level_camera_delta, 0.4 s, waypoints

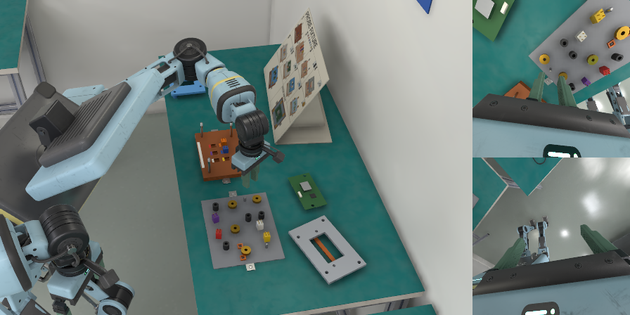R -287 990 620, 0 100 0, -29 0 -96, 110. L 45 1230 1166, 0 100 0, -67 0 -74, 26. Base. Camera 1337, 0 70 72, 100 0 0

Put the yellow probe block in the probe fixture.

R500500500500500500500 L537512395500552499500
